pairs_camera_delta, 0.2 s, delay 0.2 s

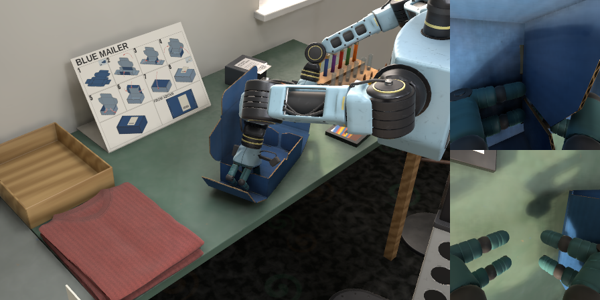R 237 -93 1808, -22 96 17, -43 6 -90, 34, tips 19 -25 110, 19 25 110, -19 25 110, -19 -25 109. L 44 116 1585, -21 95 22, -45 11 -89, 0, tips 19 9 108, 19 -7 105, -19 -7 105, -19 10 108. Base. Camera 1807, 0 -82 -58

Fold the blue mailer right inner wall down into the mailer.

R: position x=-26 y=+32 z=-31 rotation rx=+0.1 ry=+0.1 rz=+0.1 grip=-1 thumb thumb_x=+0 thumb_y=+0 thumb_z=+0 index index_x=+0 index_y=-1 index_z=+0 middle middle_x=+0 middle_y=+0 middle_z=+0 ring ring_x=+0 ring_y=+0 ring_z=+1 | L: position x=+0 y=+7 z=+2 rotation rx=-1.8 ry=-0.2 rz=+0.8 thumb thumb_x=+0 thumb_y=-2 thumb_z=-2 index index_x=+0 index_y=+1 index_z=+0 middle middle_x=+0 middle_y=+2 middle_z=+0 ring ring_x=+0 ring_y=-4 ring_z=-2 | base forward=+0 left=+0 turn_left=+0.0
